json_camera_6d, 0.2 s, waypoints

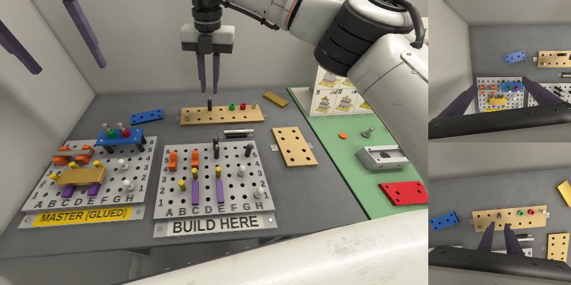R -15 -175 509, 1 62 78, 99 12 -11, 27. L -333 -179 359, 0 63 78, 98 -16 13, 128. Base. Head -12 51. Camera 1254, 0 -63 -78
{"right": {"position": [-0.015, -0.175, 0.509], "rotation": [0.162, -0.772, 0.615, 0.987, 0.123, -0.105], "gripper": 0.027}, "left": {"position": [-0.333, -0.179, 0.359], "rotation": [-0.209, -0.763, 0.612, 0.978, -0.162, 0.132], "gripper": 0.128}, "base": [0.000, 0.000, 0.000], "head": [-0.210, 0.894]}

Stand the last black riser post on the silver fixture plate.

{"right": {"position": [-0.016, -0.177, 0.530], "rotation": [0.187, -0.769, 0.612, 0.982, 0.146, -0.117], "gripper": 0.027}, "left": {"position": [-0.332, -0.179, 0.359], "rotation": [-0.209, -0.762, 0.613, 0.978, -0.163, 0.131], "gripper": 0.128}, "base": [0.000, 0.000, -0.001], "head": [-0.215, 0.891]}
